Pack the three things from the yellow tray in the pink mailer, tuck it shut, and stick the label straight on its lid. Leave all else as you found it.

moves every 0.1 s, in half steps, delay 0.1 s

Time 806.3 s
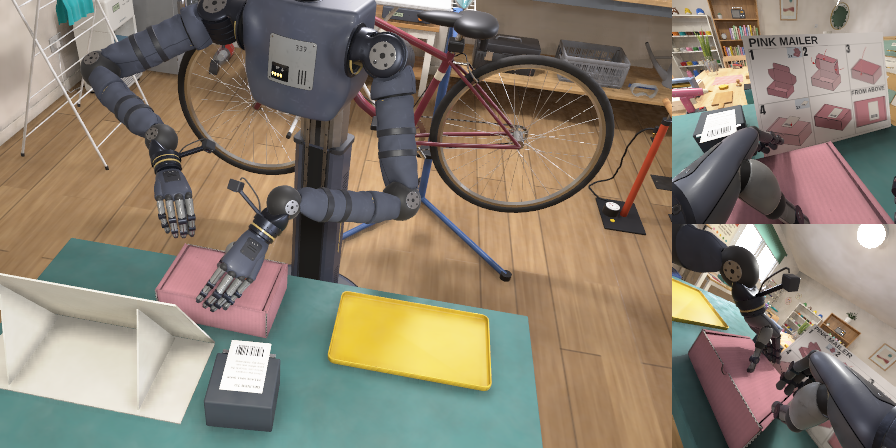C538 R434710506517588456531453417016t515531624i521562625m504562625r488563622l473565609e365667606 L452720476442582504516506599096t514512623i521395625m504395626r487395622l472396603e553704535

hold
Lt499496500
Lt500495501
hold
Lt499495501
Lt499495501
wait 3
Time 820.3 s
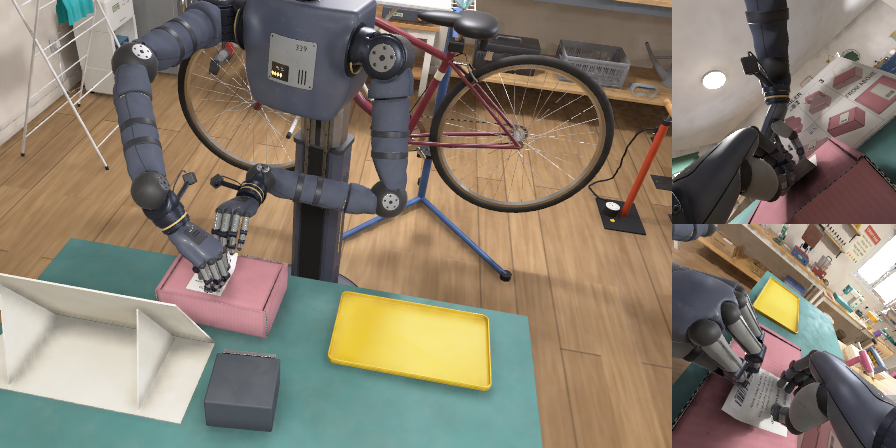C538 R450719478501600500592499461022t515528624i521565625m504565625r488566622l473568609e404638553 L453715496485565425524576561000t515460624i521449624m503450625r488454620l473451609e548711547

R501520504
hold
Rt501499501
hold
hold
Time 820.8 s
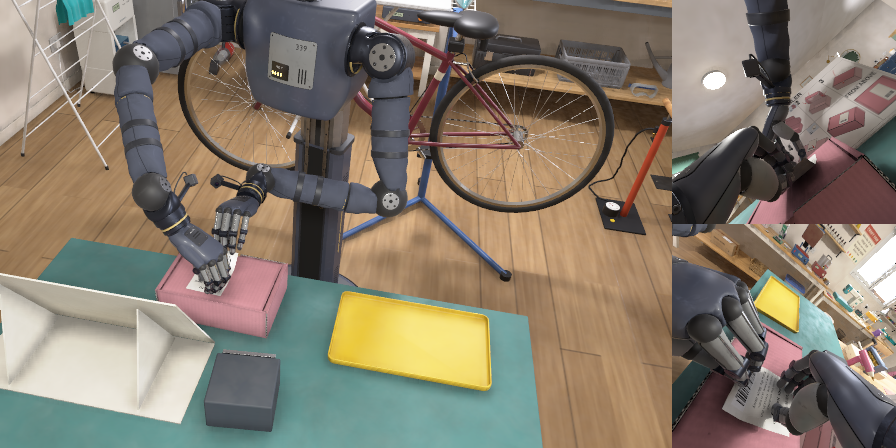C538 R450720478501600499592499461021t514529624i521565625m504565625r488566622l473568609e404639553 L453714497485565425524576561000t515460624i521449624m503450625r488454620l473451609e548711547

hold
Rm500501501
L499502496
Rt501498501
hold
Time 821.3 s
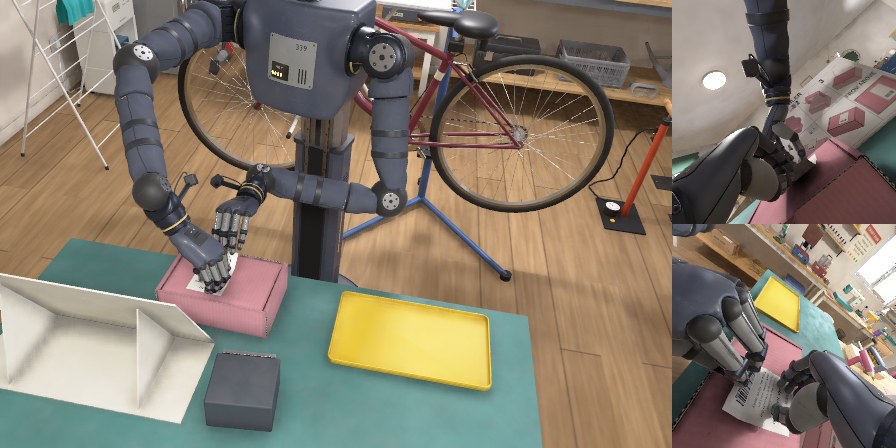C538 R450720478501600499592499461021t514529624i521565625m504565625r488566622l473568609e404639553 L453715497485565425524576561000t515460624i521449624m503450625r488454620l473451609e548711547

Rt502498501 L499500496
hold
L499500496t500495498i500504498m500502499
L498498494t501500500i500501500m500501500
L497494492t500502500i500498500m500498500r500498500l500498500
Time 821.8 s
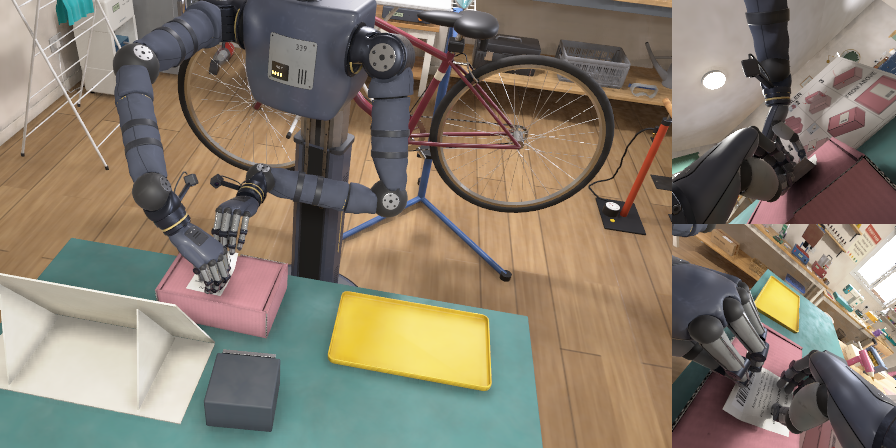C538 R450719478501600499592499461021t515529624i521565625m504565625r488566622l473568609e404639553 L453714496485565425524576561000t515461624i521449624m503450625r488454620l473451609e548711546

L495494491t500503500i500497500m500497500r500497500l500497500
L499496498t500504500i500496500m500495500r500495500l500495500
Rm500502501 L503500510t500508500i500491500m500489500r500487501l500488500
L507502520t501512500i500490501m500488500l500488500
L513502523501498502500t500511500i500491501
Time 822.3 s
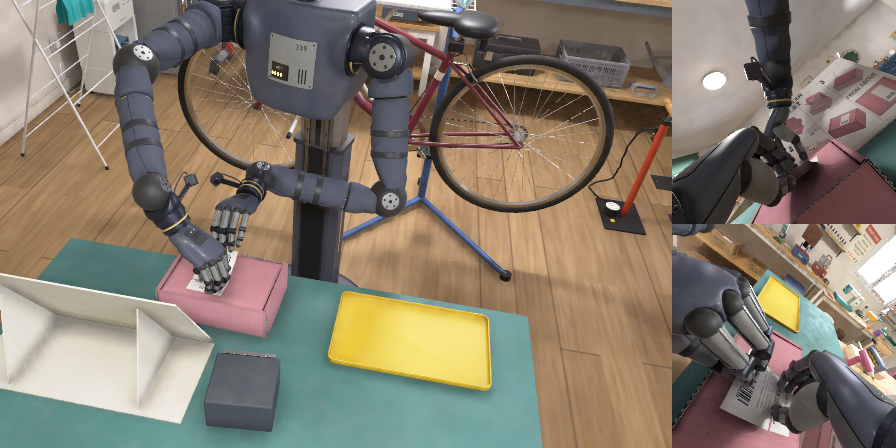C538 R450719478501600499592499461021t515529624i521565625m504565625r488566622l473568609e404639553 L454713497485565425524576561010t515467624i521442624m503442625r488445621l473442609e547711547

L530504520504498502500t500503501r500492501l500493500
Rt502497501 L554510511508496504500m501498500l499495500e550498509
R500518507 L569514505510494507500e563494510
R503516518 L572518502512492509500t500498500e565492513
R505516529 L556524500510494507500
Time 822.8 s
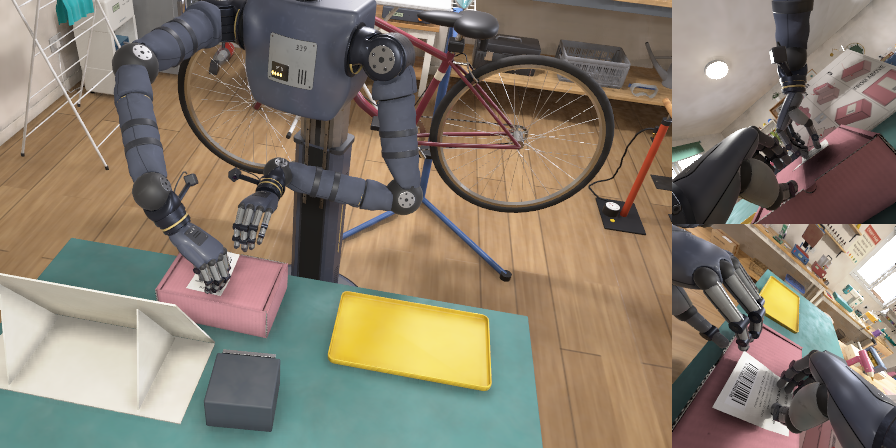C538 R450719479501600499592499461021t514529624i521565625m504565626r488566622l473568609e404639553 L467715502485569429518573566023t515473625i521435625m504434625r488434622l472432609e557711550

R507514535e471502518 L528532496
R506514538e469508516 L506536495e508500504
R505514536t506496500m500501500e475502514 L499538496e502498506
R506514534t506497500e480494513 L499530496
R507514535e481494512
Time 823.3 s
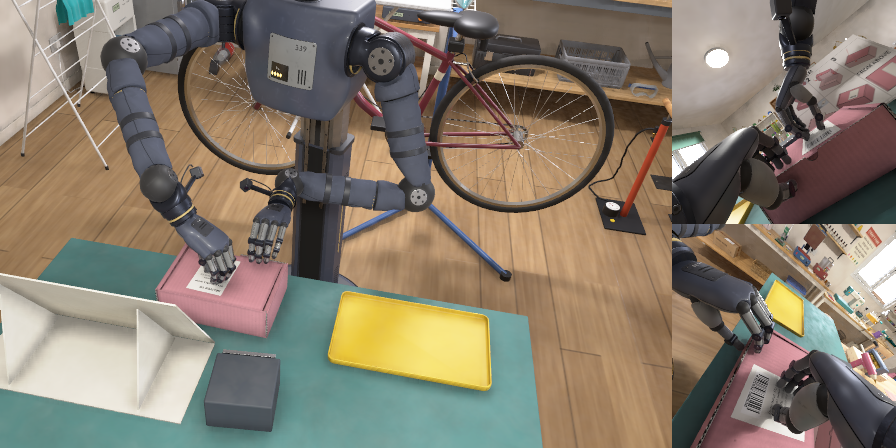C538 R452720486501600499592499461022t514528624i521565625m504566626r488566622l473568609e397636556 L472724501485571431515571569022t515472625i521435625m504434625r488434622l472432609e565710552

R507514535t505497501e484492512
R506512534t501502500m500499500e485494509 L499506496m500502501
R506512534t500507499i500498500m500498500e483500511 Lm500503500
R506514534t500510498i500496499m500497499e483504511
R504512528t501508498
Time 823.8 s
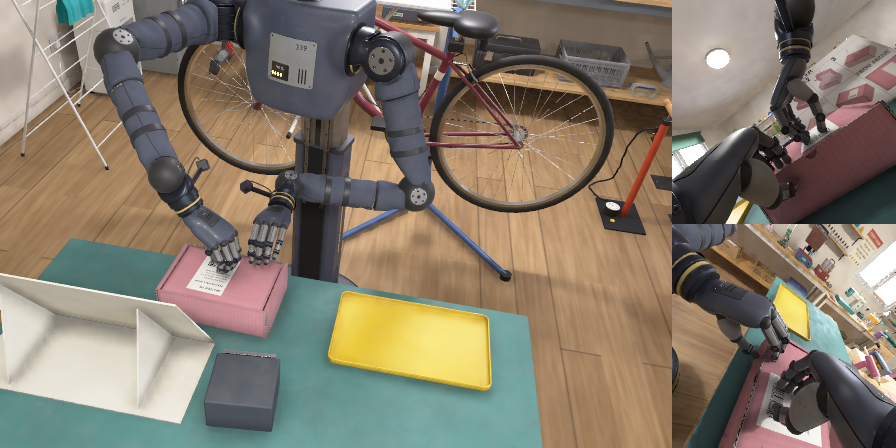C538 R454720495501600499592499461018t514531623i521564625m504564625r488566622l473568609e393633559 L472724501484570430515571568023t515472625i521435626m504433625r488434622l472432609e565710552

Rt502503500 Lm500503500
Rt502499501i500500501r500494500l500494500 Li499500500
Rt502497501i500501501m500500501
Rt502496501i500502501m500501501 Lm500503500
R501502502502500499500t502494501i500505501m500503501r500501500l500500501 Lt500508500i500491500m499494501r500492500l500492500
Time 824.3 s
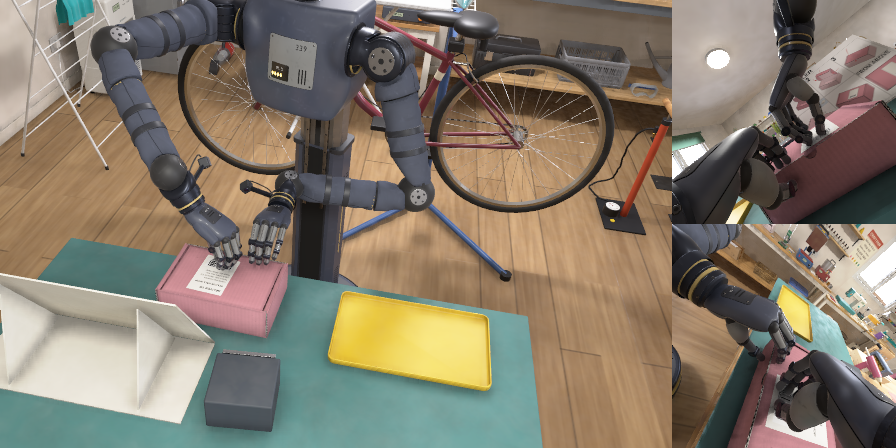C538 R454720497501600499592498461012t513535623i521560625m504563624r488561622l473562609e391633560 L472724501484570430515571568023t515472625i520434626m504433625r488434622l472432609e565710552

R500488503502502499500t502484503i500515502m500510502r500511501l499511502 Lt500517500i500482499m499484500r500483500l500483500
R491468502499508498500t501475502i500524501m500523501r500525501l497524501 Lt500523500i500475499m499474500r500483500l500481500
R477452503498514497500t500475501i500523500m500519501r500521500l499523499 Li500483500m500479499r500487500l501487500
R457454510496522495500t500483499m500515499l501515498 L501492504i501492500m501491499r500490499
R434464516494530492500m500508499r500509499l503506498 L500480510l501498499
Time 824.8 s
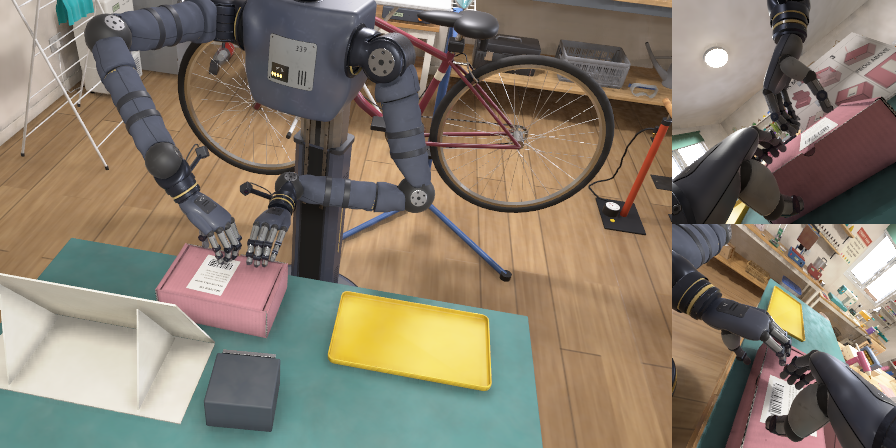C538 R451713498503600498589496454061t515509625i521586626m504584626r487583623l471585610e389627562 L472725500485571431515571569070t515494625i520410625m503409625r488415622l473411609e565710552

R419470517495534491500 L506468511502500499500i500501500l500497499
R414474516495534491500l501502500 L515458506504500499500m500501500r500499500
R424478513495530494500l500501500 L531452494507500500500l499499500
R443482511496524495500 L546452477512500496500l499500500e536474475
R465488507498516497500l499502500 L556456467516500495500e543466467
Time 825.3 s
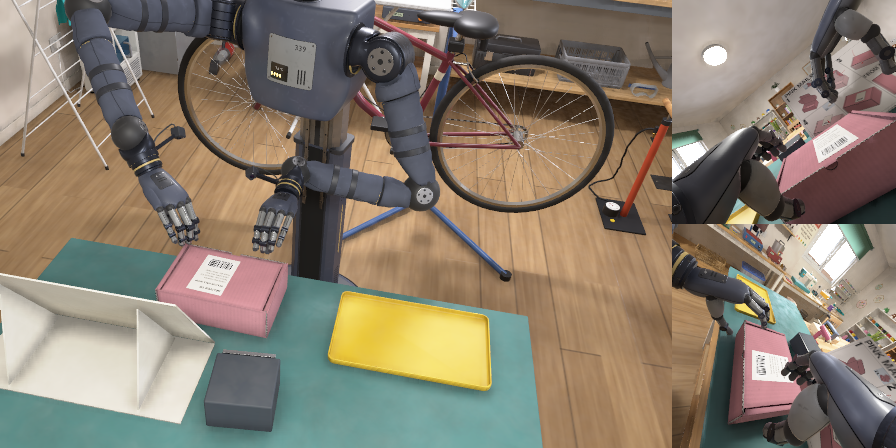C538 R430705502509599491571487430070t515504624i521589626m504590625r487589622l473590609e375618577 L477715501485574434516567572071t515496625i521411625m504410625r488410621l473409608e568708552

R484496502 L560458464518498497500e547462469
L552462470515500496500
Rl500501500 L540468477510500497500l500498499
L525478486507500500500
L511490494
